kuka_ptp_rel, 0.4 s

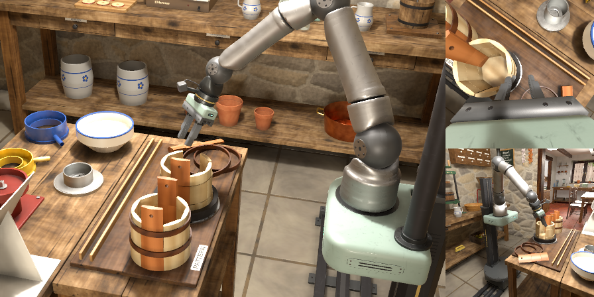R joints 53 35 39 109 4 28 -67, 566 -127 180, 36 27 -89, 66 -75 4, 36. Torso joints 501. Base. Camera 187 1356 1042, 15 -85 -50, -98 -20 4

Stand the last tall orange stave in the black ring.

PTP_REL {A1 7.50, A2 3.78, A3 -1.23, A4 -1.23, A5 -0.17, A6 -3.07, A7 -3.90}
GRIP(50.0)
